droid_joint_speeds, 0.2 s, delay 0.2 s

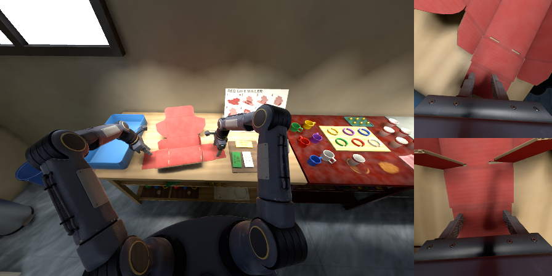R joints 1 59 1 76 -15 46 -81, 573 -152 16, 0 17 -98, 100 2 0, 83. L joints 17 54 4 68 -3 56 -79, 591 264 56, 4 -34 -94, -92 -38 10, 34. Torso joints 511. Base. Head -9 49. Camera 50 -11 743, 65 -10 -75, -15 -99 0

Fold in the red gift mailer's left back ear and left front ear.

[0.00, 0.00, 0.00, 0.00, 0.00, 0.00, 0.00, 0.24, 0.00, 0.01, -0.01, -0.05, 0.03, 0.05, 0.06, 1.00, -0.001, 0.000, 0.000, 0.00, 0.00, 0.00]
